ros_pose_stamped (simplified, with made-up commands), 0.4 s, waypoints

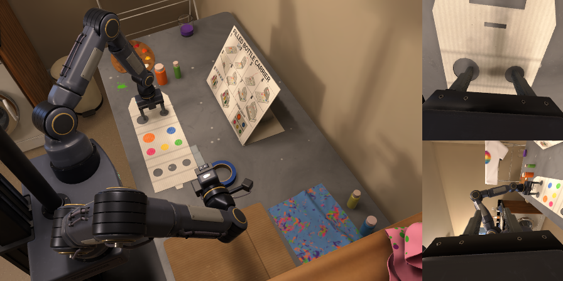R 421 -133 404, 0 100 0, 12 0 -99, 45. L 380 424 14, 0 0 -100, 100 -2 0, 78. Base. Camera 298 -717 1250, 17 58 -80, 93 -37 -8
right_pose: {position: {x: 0.4210, y: -0.1335, z: 0.4043}, orientation: {x: -0.705, y: -0.042, z: -0.044, w: 0.706}}
right_gripper: {position: 0.0449}
left_pose: {position: {x: 0.3802, y: 0.4245, z: 0.0138}, orientation: {x: 0.713, y: 0.701, z: -0.003, w: 0.000}}
left_gripper: {position: 0.0781}
base: {forward: 0.0000, left: 0.0000, turn_left: 0.000}

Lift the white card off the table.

right_pose: {position: {x: 0.4211, y: -0.1335, z: 0.4044}, orientation: {x: -0.707, y: -0.043, z: -0.043, w: 0.705}}
left_pose: {position: {x: 0.3791, y: 0.4243, z: 0.0114}, orientation: {x: 0.714, y: 0.700, z: -0.003, w: 0.000}}
left_gripper: {position: 0.0380}
